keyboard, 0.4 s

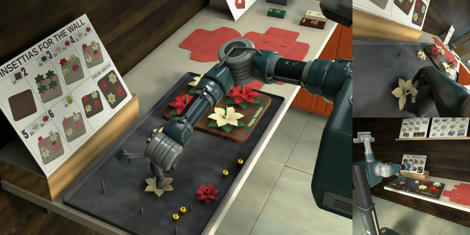R -52 923 954, 1 100 1, -4 -1 100, 14, tips 17 26 106, 17 68 108, 6 43 74, -10 40 66, -22 39 59. Base. Camera 955, 0 60 80, 100 1 0

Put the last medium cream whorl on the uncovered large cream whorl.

> d1 f9
